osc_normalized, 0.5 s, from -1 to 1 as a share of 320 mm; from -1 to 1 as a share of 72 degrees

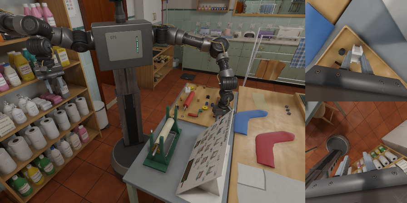R 348 -389 1231, 1 0 -100, 34 -94 1, 42. L 483 530 889, 0 0 -100, -21 -98 0, 27. Base. Camera 1167 -119 1614, -80 22 -55, 28 96 -3

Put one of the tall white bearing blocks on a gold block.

[0.000, 0.000, 0.000, 0.000, 0.000, 0.000, 0.24, 0.010, -0.031, 0.217, 0.000, -0.004, 0.014, 0.99, 0.000, 0.000, 0.000]
